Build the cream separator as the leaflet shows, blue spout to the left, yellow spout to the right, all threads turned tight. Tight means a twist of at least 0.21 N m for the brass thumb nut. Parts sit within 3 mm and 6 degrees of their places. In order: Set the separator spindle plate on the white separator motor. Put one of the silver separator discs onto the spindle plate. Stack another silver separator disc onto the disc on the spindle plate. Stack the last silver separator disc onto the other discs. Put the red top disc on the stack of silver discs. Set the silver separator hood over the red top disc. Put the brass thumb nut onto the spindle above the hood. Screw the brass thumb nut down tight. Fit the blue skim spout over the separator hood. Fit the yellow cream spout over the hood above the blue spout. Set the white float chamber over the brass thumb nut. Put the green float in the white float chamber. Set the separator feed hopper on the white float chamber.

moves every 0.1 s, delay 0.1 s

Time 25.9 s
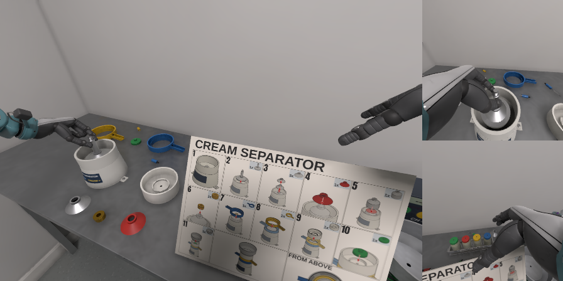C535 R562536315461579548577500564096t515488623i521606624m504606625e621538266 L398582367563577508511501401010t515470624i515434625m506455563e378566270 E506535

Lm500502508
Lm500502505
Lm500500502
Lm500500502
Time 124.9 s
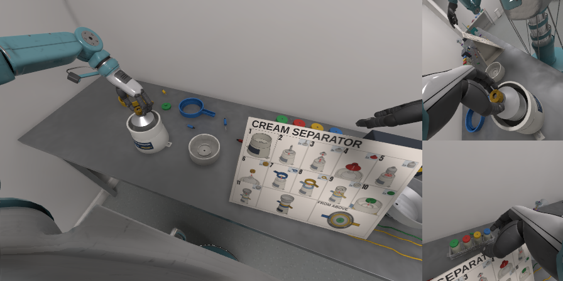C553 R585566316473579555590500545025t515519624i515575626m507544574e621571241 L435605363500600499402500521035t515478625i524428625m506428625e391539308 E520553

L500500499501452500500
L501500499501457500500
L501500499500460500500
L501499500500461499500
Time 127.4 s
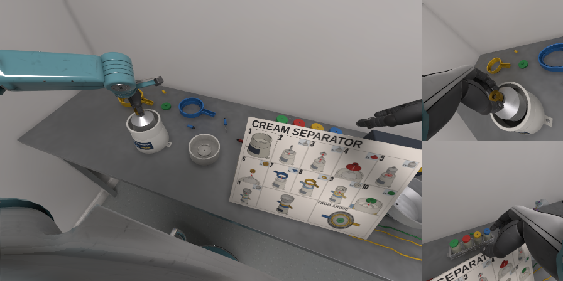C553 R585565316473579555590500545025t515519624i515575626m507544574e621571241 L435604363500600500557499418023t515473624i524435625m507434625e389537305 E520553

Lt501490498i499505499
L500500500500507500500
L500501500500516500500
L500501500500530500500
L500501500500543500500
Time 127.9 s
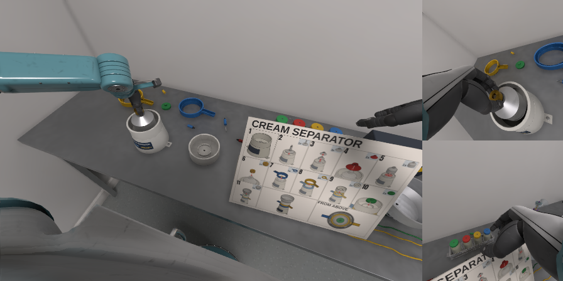C553 R585565316473579555590500545025t515519624i515575626m507544574e621570241 L435604363500600500548499412023t516472624i524435625m507434625e387537303 E520553

L500501500500547499500t500489497
L500501500500546499500t500487496i499506498m500506498
L500501500500543500500t500486496
L500501500500539500500
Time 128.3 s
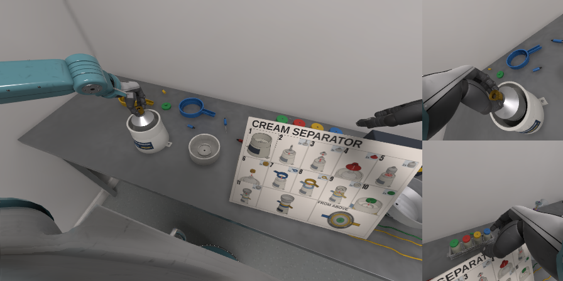C553 R585565316473579555590500545025t515519624i515575626m507544574e621571241 L435605363500600499485499401022t516472624i524436625m507434625e378539291 E520553

L500501500500537500500
L499501501501537500500
L500500501501537500500e505497510
L500500501500538500500
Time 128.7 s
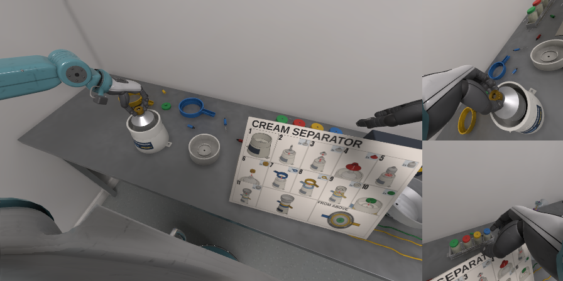C553 R585565316473579555590500545025t515519624i515575626m507544574e621571241 L435605363500600499434499425022t516472624i524436625m507434625e377540290 E520553

L500500501500541500500
L501500500500545500500
L501501500500549500500
L501501500500551500500
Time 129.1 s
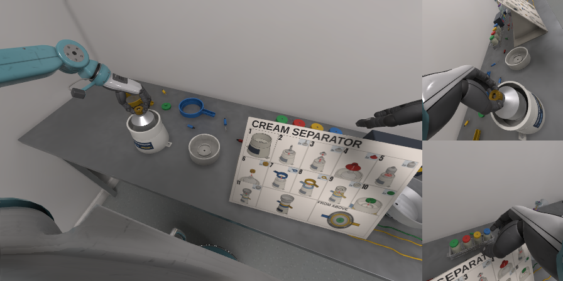C553 R585566316473579555590500545025t515519624i515575626m507544574e621571241 L434605364500600500403500474022t516472624i524435625m507434625e383539298 E520553

L501500499499552500500
L501500499499552500500t499487497e543501537
L501500499500552500500
L501500500500552501500
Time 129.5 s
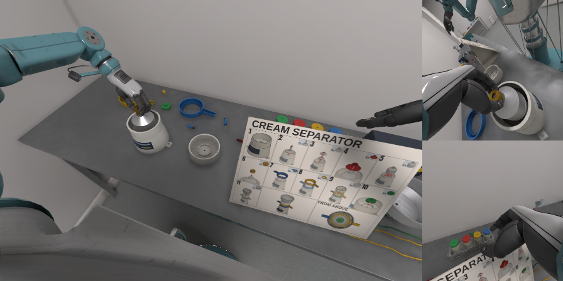C553 R585566316473579555590500544025t515519624i515575626m507544574e621571241 L435605363501600500412501547022t516472624i524435625m507434625e397540313 E520553

L501500499500552501500e544500525
L501500499500552501500
L501500500500552502500
L500500499500551502500e521494509
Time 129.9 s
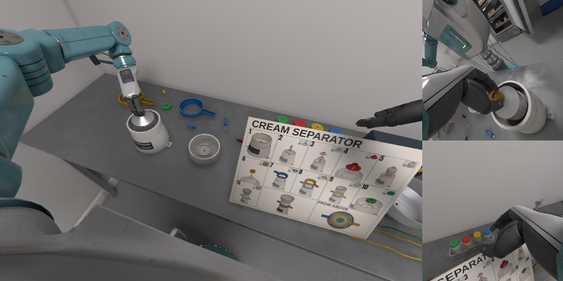C553 R585566316473579555590500545025t515519624i515575626m507544574e621571241 L435605364502600501468500595022t516472624i524435625m507434625e414541323 E520553

L500500499499535502500
L500500500499515501500
L500500500500504501500
Lt498489497i500506499
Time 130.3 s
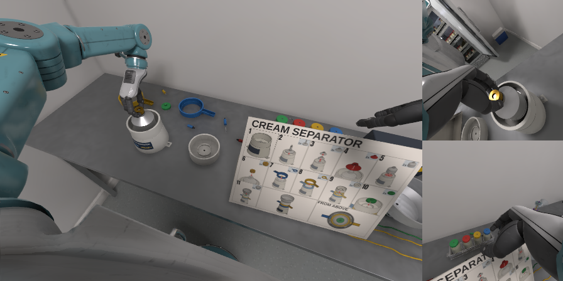C553 R585565316473579555590500545025t515519624i515575626m507544574e621570241 L435605363501600499518501598022t516472624i524435625m507434625e420539325 E520553

Lt497491498i500504499m499505499
Lt498493498m499504499
Lt500497499i499501499m500502499
Lt501500500i499500500m501500500
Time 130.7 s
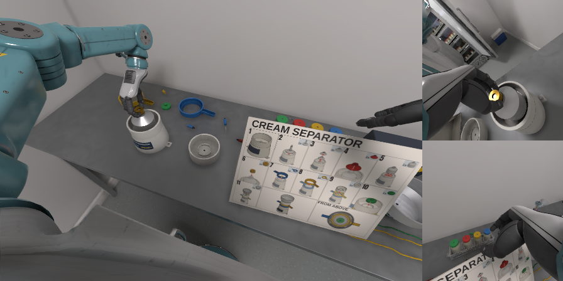C553 R585565316473579555590500545025t515519624i515575626m507544574e621570241 L435605363500600500519500598023t515473624i524435625m506434625e420539325 E520553

Lt501501500i500499500m501499500
Lt500501500i500498500m500498500
Lt500502500i500497500m500497500
Lt500505500i500495500m500495500
Li500495500m500497500
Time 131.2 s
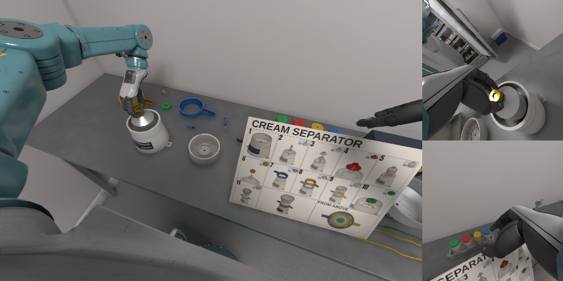C553 R585565316473579555590500545025t515519624i515575626m507544574e621570241 L435605363500600500519500598028t516475625i524432625m507431625e420539325 E520553

Lt499503500i500497500
hold
hold
L500500500500494500500
L500500500500487500500
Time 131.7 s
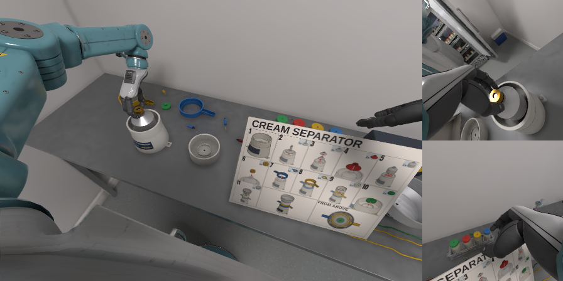C553 R585565316473579555590500545025t515519624i515575626m507544574e621570241 L435605363500600500519500598035t515479625i524428625m507428625e420539325 E520553

L499500500500473500500
L500500500500459500500
L500500500500451500500e476502491
L499500500500449500500
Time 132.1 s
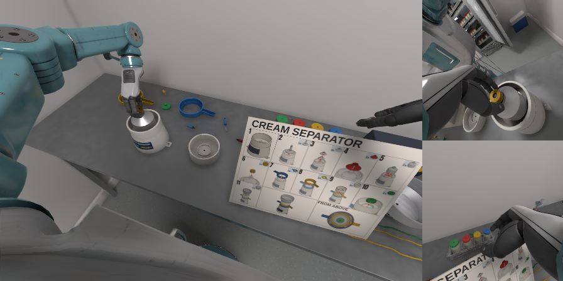C553 R585565316473579555590500545025t515519624i515575626m507544574e621570241 L435605363500600500480500598035t515479625i524428625m507428625e416541324 E520553

L499500500500449500500
L500500500500449499500e456496473
L500500499500449499500
L500500499500449500500
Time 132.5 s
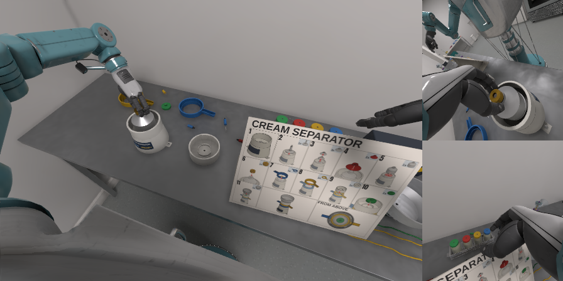C553 R585566316473579555590500545025t515519624i515575626m507544574e621571241 L435605364500600500418500557035t515479625i524428625m507428625e401540315 E520553

L500499499500448500500
L500499500500449500500
L500500500501452499500
L500501499501456500500
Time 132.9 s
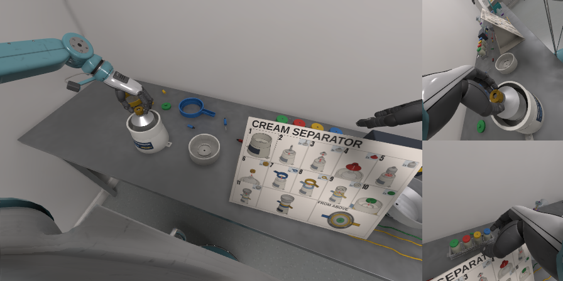C553 R585565316473579555589500545025t515519624i515575626m507544574e621571241 L434605363499600499401499484035t515479625i524428625m507428625e384539300 E520553

L501500499500459500500
L501499500500462499500
L501500500500463499500
L501500500500463500500
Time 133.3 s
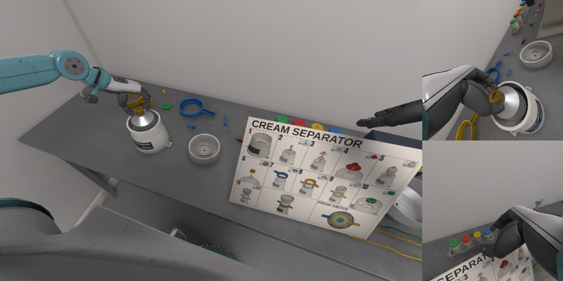C553 R585565316473579555590500545025t515519624i515575626m507544574e621571241 L435605363500600499429499430035t515479625i524428625m507428625e378540290 E520553

L500500500500462500500
L500499501500461500500e503496508
L500500501500457500500
L500499502501452500500
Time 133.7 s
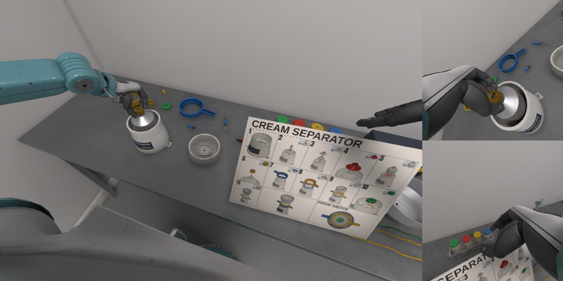C553 R585566316473579555590500545025t515519624i515575626m507544574e621571241 L435605363500600499476499403035t515479625i524428625m507428625e378539290 E520553

L500500501500449500500e524493533
L500500501500450501500
L500499501500465501500
L500500499500485501500
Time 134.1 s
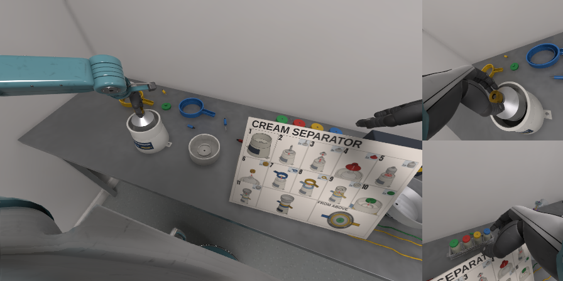C553 R585566316473579555590500544025t515519624i515575626m507544574e621571241 L435605363501600500546499411035t515479625i524428625m507428625e386537303 E520553

hold
L500501500500500500500t500497500i500501500m500502500
Lt500494500i500505500m500505500
L500500500t500494500m500505500
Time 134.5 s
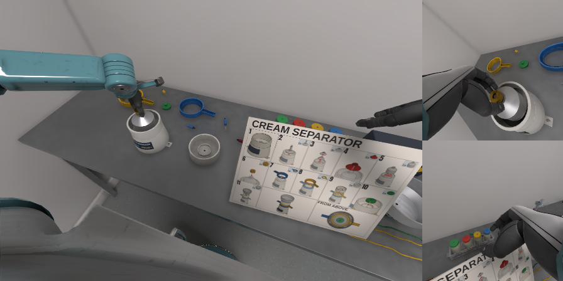C553 R585566316473579555590500545025t515519624i515575626m507544574e621571241 L435605363500600500558500418034t515478625i524428625m507429625e389537306 E520553

Lt500495500i500505500m500505500
Lt500500499i500505500m500506500
Li500505500m500501500
Lt500497499i500501500m500502499
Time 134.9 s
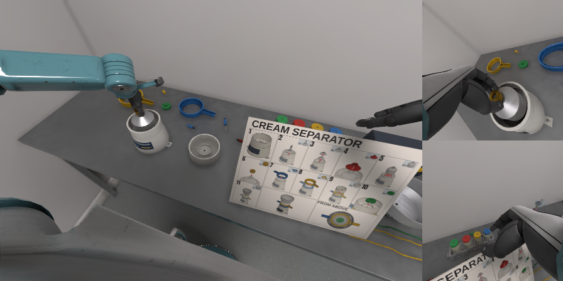C553 R585566316473579555590500545025t515519624i515575626m507544574e621571241 L435605363500600500558500418025t515475624i524435626m507434626e389537305 E520553

Lt500490498i499501499m499503498
Lt501487498i499502499m499505498
Lt500489498i499503499
Li499504499
L500500500500506500500t500491498
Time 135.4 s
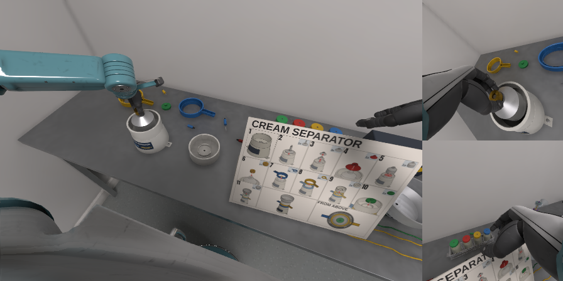C553 R585566316473579555590500545025t515519624i515575626m507544574e621571241 L435605363500600500557500418023t516472624i524434625m506434626e389537305 E520553

L500501500500515500500
L499501500500529500500
L499501500500542499500
L499501500500547499500t500489498i500505499m500506498
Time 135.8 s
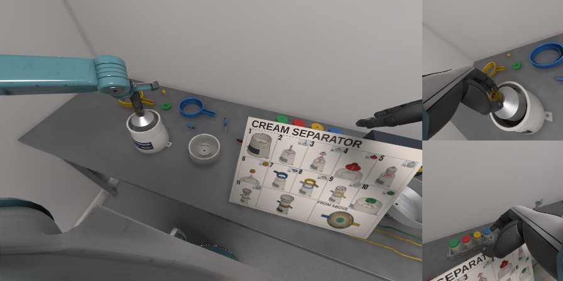C553 R585566316473579555590500545025t515519624i515575626m507544574e621571241 L435605363500600500537500407023t516473624i523435625m506434626e385538301 E520553

L499501500500546500500t499487497m500507498
L500501500500543500500i499506498
L500501500500540499500
L499501501500538499500
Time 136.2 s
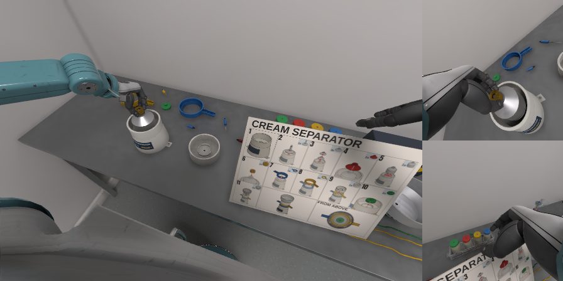C553 R585566316473579555590500545025t515519624i515575626m507544574e621571241 L435605363500600499472499404022t516472624i524435625m506434626e378539290 E520553

L499501501500537500500
L499501501500537500500
L499501501500537500500
L500501501500540500500
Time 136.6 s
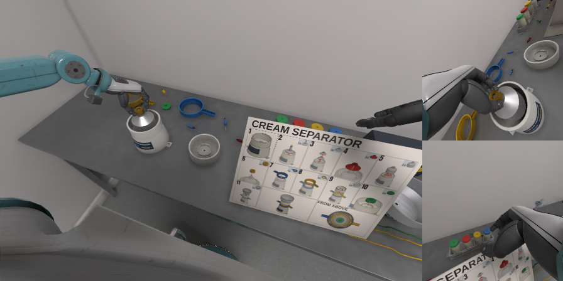C553 R585566316473579555590500545025t515519624i515575626m507544574e621571241 L435605363500600499426499433022t516472624i523435625m506434626e378539291 E520553

L500501501500545499500
L501501501500548499500e525499532
L501501501500550500500
L501500501500552500500
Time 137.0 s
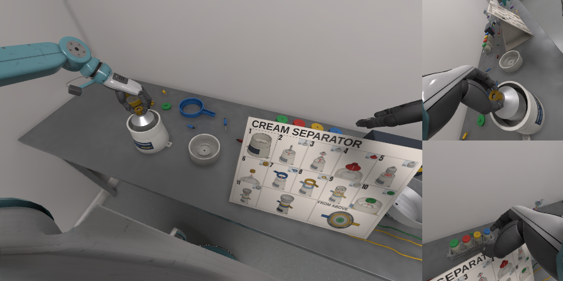C553 R585566316473579555590500545025t515519624i515575626m507544574e621571241 L435605363500600500400500491022t516472624i523435625m506435626e385539301 E520553

L501501500500552500500
L501501500500552500500e545502534
L501501500500552501500t498487496i500505499m500507497
L501500500500552501500e544498524
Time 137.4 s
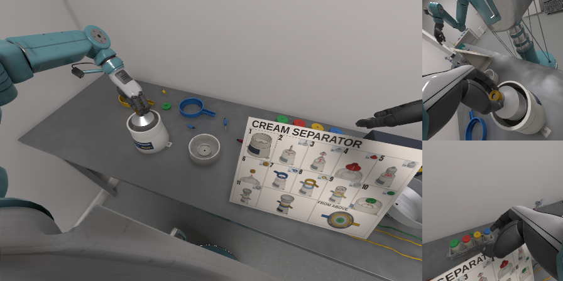C553 R585566316473579555590500545025t515519624i515575626m507544574e621571241 L435605363501600500421501562022t516472624i523435625m506434626e401541316 E520553

L501500500499552501500
L501500500499552502500
L501500499500551501500
L501500499500537501500
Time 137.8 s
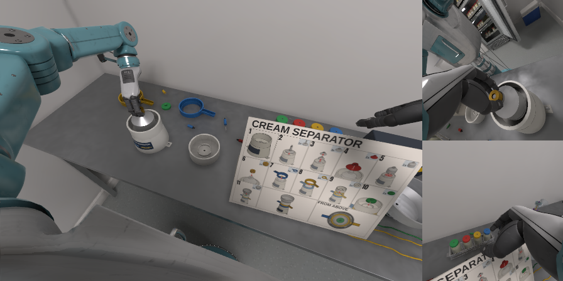C553 R585566316473579555590500545025t515519624i515575626m507544574e621571241 L435605363501600500486500599022t515472624i524435625m506434625e417540324 E520553

L501500500500517501500
L500500500
hold
Lt498491498i499504499m500506498
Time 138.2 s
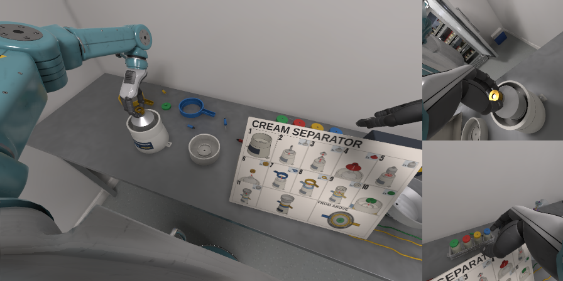C553 R585565316473579555590500545025t515519624i515575626m507544574e621571241 L435605363501600500519500598022t515472624i524435625m506434625e419540325 E520553

Lt498492498i499503499
Lt498495499i499502500m500504499
Lt500498500i500501500m500501500
Lt501500500i500499500m500499500
Lt500501500i500499500m500498500
Lt500501500i500498500m500498500
Lt500502500i500497500m500497500
Lt500504500i500495500m500496500
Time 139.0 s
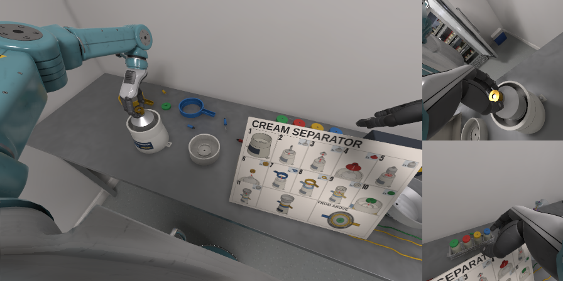C553 R585566316473579555590500545025t515519624i515575626m507544574e621571241 L435605363501600500519500598027t515474625i524433625m506432626e419540325 E520553

hold
Li500498500
hold
L500500500500498500500
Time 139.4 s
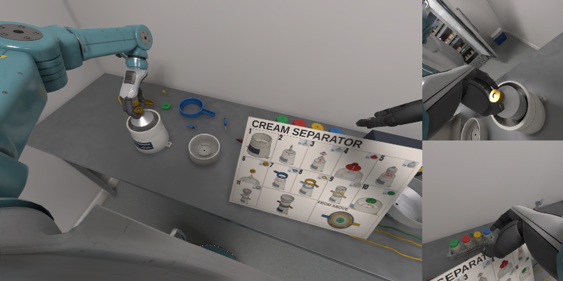C553 R585566316473579555590500545025t515519624i515575626m507544574e621571241 L435605363501600500519500598034t515478625i524429625m506428626e419540325 E520553

L500500500500492500500e500498500
L500500500500482500500
L500500500500467500500
L499500500500455500500
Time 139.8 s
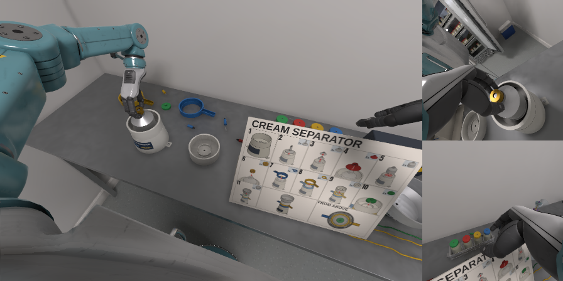C553 R585566316473579555590500545025t515519624i515575626m507544574e621571241 L435605363500600500499500600035t515478625i524429625m506428626e419539325 E520553

L499500500500450500500e472501489
L500500500499449500500
L500500500499448500500
L500500500500448500500e455495472
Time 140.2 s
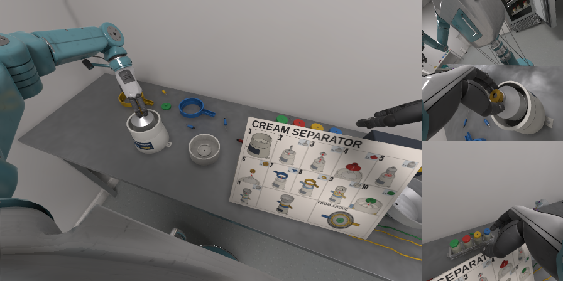C553 R585566316473579555590500545025t515519624i515575626m507544574e621571241 L435605364500600500432500573035t515478625i524429625m506428626e408541320 E520553

L500500499500449500500
L500500499500449500500
L500499500501449500500
L500499500501450500500
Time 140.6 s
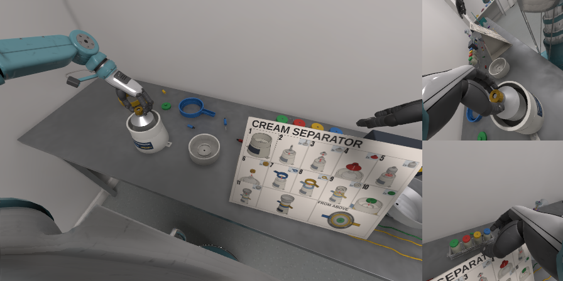C553 R585565316472579555589500545025t515519624i515575626m507544574e621570241 L435605363499600499400499505035t515478625i524429625m506428626e390539306 E520553

L500500499501454499500
L500500499500458499500
L501500500500461500500
L501500500500463500500
